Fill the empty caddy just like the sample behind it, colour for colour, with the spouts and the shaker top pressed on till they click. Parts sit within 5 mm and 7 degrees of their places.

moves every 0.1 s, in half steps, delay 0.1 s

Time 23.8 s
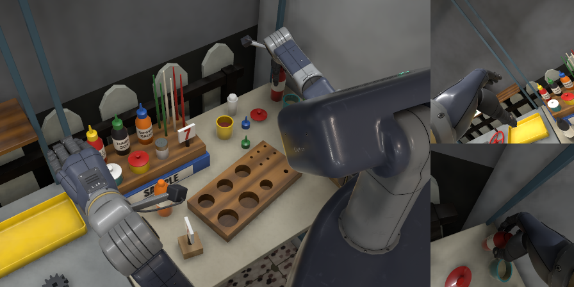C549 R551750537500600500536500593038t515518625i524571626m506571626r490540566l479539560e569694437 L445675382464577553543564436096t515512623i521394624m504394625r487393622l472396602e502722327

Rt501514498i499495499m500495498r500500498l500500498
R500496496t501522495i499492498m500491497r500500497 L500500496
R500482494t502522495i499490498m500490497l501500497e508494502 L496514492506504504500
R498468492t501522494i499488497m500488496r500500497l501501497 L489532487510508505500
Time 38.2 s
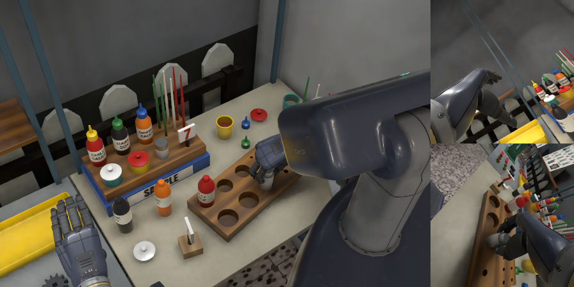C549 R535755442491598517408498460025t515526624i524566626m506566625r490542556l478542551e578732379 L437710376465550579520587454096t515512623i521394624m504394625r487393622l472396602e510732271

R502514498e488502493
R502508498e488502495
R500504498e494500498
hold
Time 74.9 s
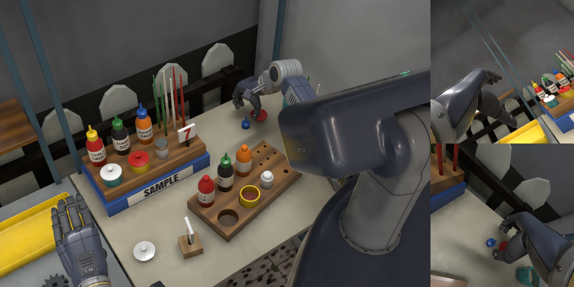C549 R525757505500600499438501578050t515514624i524579625m506579625r490540566l478539559e575718417 L437710376465550579520587454096t515512623i521394624m504394625r487393622l472396602e510732271

hold
hold
hold
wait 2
R498496496
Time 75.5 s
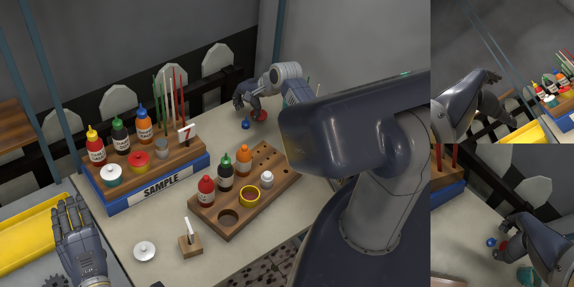C549 R525757505500600500438500578050t515514624i524579625m506579625r490540566l478539559e575718416 L437710376465550579520587454096t515512623i521394624m504394625r487393622l472396602e510732271

hold
hold
hold
R500506498500498500500t500505500i500495500m500495500
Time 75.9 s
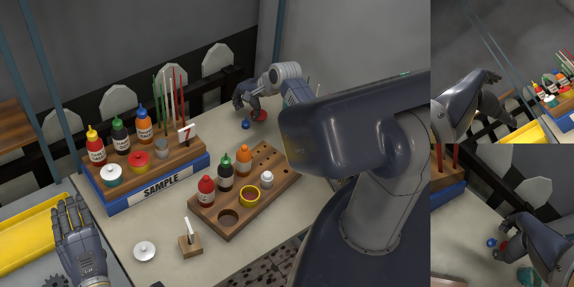C549 R524757504500600500438500578050t515514624i524579625m506579625r490540566l478539559e575718416 L437710376465550579520587454096t515512623i521394624m504394625r487393622l472396602e510732271

R498514498502498498500
R498524498t500505500i500495500m500495500
R500534498t500504500i500495500m500495500
R502536498t500504500i500495500m500495500
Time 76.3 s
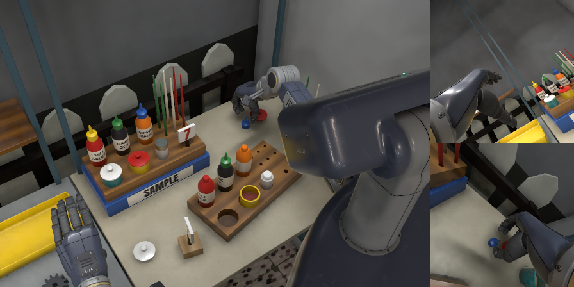C549 R524762505501600500437500578039t515519624i524573625m506574625r490540566l478539559e574718416 L437710376465550579520587454096t515512623i521394624m504394625r487393622l472396602e510732271

R502536498i500495500m500495500
R502528496t500504500i500495500m500495500
R500518496t500504500i500495500m500495500
R500508498t500504500i500495500m500495500
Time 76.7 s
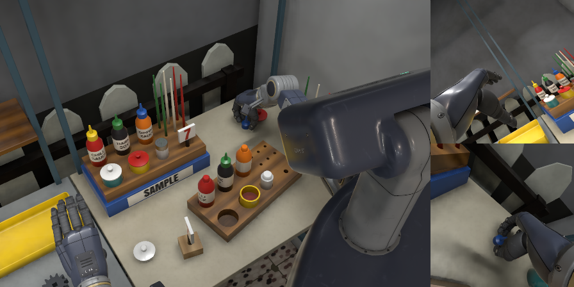C549 R524769505501600500437500578028t515524624i524567625m506567625r490540566l478539559e573719415 L437710376465550579520587454096t515512623i521394624m504394625r487393622l472396602e510732271

Rt500504500i500495500m500495500
Rt500504500i500495500m500495500
Rt500504500i500495500m500495500
Rt500499500i500494500m500499500
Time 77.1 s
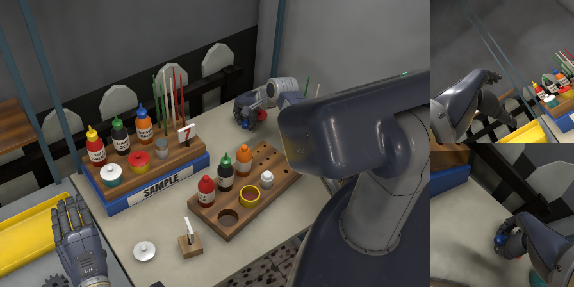C549 R524769505500600500437500578020t515527625i524562626m506562626r490540566l478539559e573719415 L437710376465550579520587454096t515512623i521394624m504394625r487393622l472396602e510732271

Rt500507499i499497499m500497499r500500499
R500496498t501515496i498495498m500495497r500500497l501500498
R500484496t502520494i498494497m500493496
R500468494t502515496i499494498m500495498r500500497l501500497
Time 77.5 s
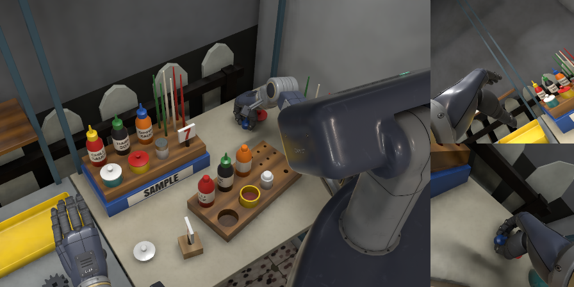C549 R524768504501600500437500578018t515528624i524562626m507561625r490540564l479539558e573719415 L437710376465550579520587454096t515512623i521394624m504394625r487393622l472396602e510732271

R499456486500502500500t501515496i499491497m499492497r500500497
R498446474500506500500r500500497l500500498
R496434460500510500500r500500497l500500498
R495424448498510502500t501516495r500500497l500501498e511512481
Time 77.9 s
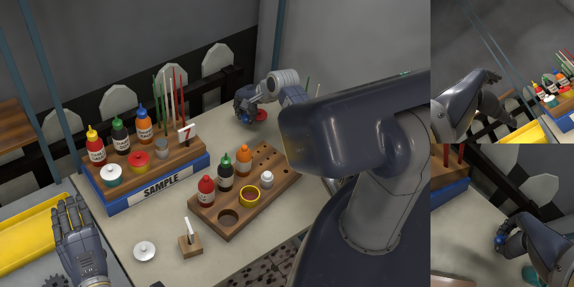C549 R524757500500600501440500580017t515529624i524561625m506561625r490540561l479540555e574721412 L437710376465550579520587454096t515512623i521394624m504394625r487393622l472396602e510732271

R494420440498510500500t502518495i498490497m500492497l500501498
R494424434498510500500t502520494i498489497m500491497r500501497l500501498
R494428428500510500500l500501498
R493434422500510500500i498489496
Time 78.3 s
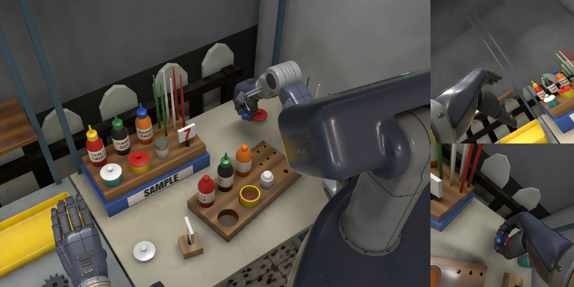C549 R522740486500600501447499585017t515529624i524561626m506561625r490540557l478541552e575724407 L437710376465550579520587454096t515512623i521394624m504394625r487393622l472396602e510732271

R493442414498510500500r500501499l500501499
R494450410498510500500
R494464408498510498500
R494478408498510498500r499501499
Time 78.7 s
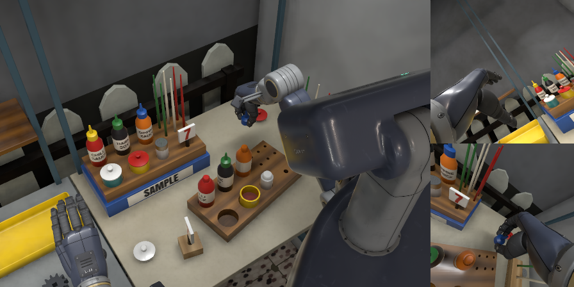C549 R521730468500600501454499589017t515529624i524561625m506561625r490541557l478542551e574728399 L437710376465550579520587454096t515512623i521394624m504394625r487393622l472396602e510732271

R497494422498508500500
R498506440498508500500
R498514462
R499518480
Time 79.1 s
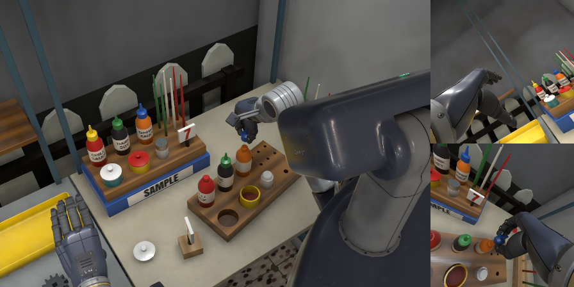C549 R521730455500600500459500591017t515529624i524561625m506561625r490542556l478542551e572731390 L437710376465550579520587454096t515512623i521394624m504394625r487393622l472396602e510732271

R500512492
hold
hold
hold
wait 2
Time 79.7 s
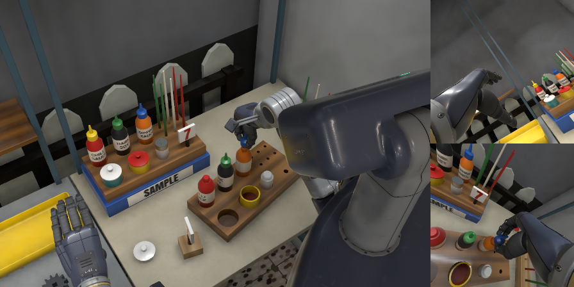C549 R520732454500600500459500591017t515529624i524561625m506561625r490542556l478542551e572732388 L437710376465550579520587454096t515512623i521394624m504394625r487393622l472396602e510732271

hold
R502500500
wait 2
R502500498
hold
R502500498
R500504498
R498510498
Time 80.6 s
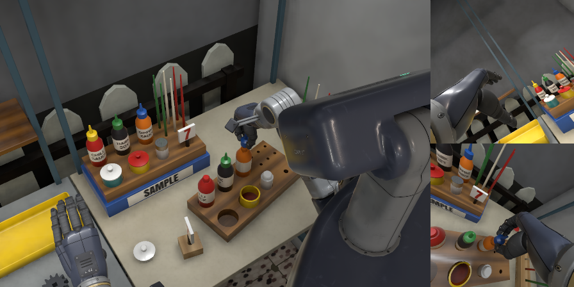C549 R521732454500600500459500591017t515529624i524561625m506561625r490542556l478542551e572732387 L437710376465550579520587454096t515512623i521394624m504394625r487393622l472396602e510732271

R500514498
R500514498
R500514498
R502512498
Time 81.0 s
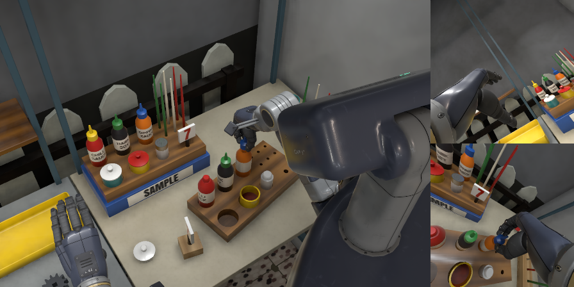C549 R520736454500600500459500591017t515529624i524561625m506561625r490542556l478542551e571732384 L437710376465550579520587454096t515512623i521394624m504394625r487393622l472396602e510732271

R502510498
R502510498
R502508498
R502506498
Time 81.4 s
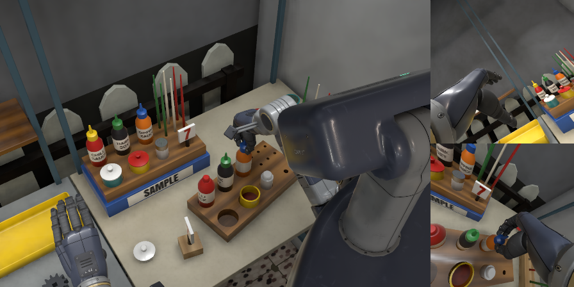C549 R520738454500600500459500591017t515529624i524561625m506560625r490542556l478542551e571733382 L437710376465550579520587454096t515512623i521394624m504394625r487393622l472396602e510732271

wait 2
Rt501515496i499492498m500493498r500501500
R502502498t500505499i500497499m500498499
R502500498t500499500i500501500m500501500r500499500
R502496498t500498500i500502500m500502500r500499500
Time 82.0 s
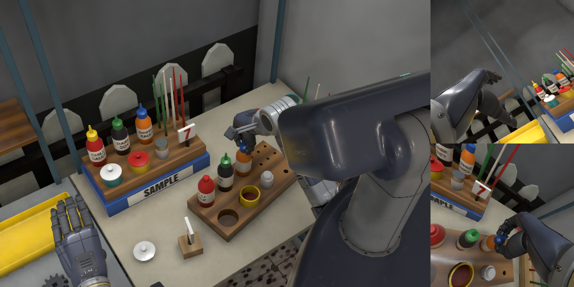C549 R520738454500600500459500591018t515528624i524562626m506561625r490543556l478542551e571733382 L437710376465550579520587454096t515512623i521394624m504394625r487393622l472396602e510732271

R502482498t500497500i499503500m500503500
R500462498t500496500i500504500m500504500e508492538
R502440498t500489500i500513500m500514500r500499504l501498502e512484561
R506424500t500489500i500515500m500515500l500499503
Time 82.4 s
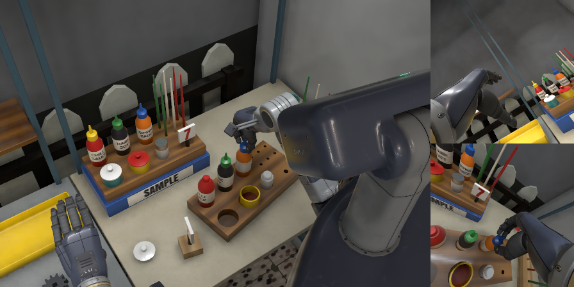C549 R520732454500600500459500591026t515524624i524566626m506565625r490541556l478542551e572731390 L437710376465550579520587454096t515512623i521394624m504394625r487393622l472396602e510732271

R516418507500500498500r500499507l501498506
R531416516
R550422523502500496500t500499500r500500504l500500503
R568428528504500496500r500500502l500500502
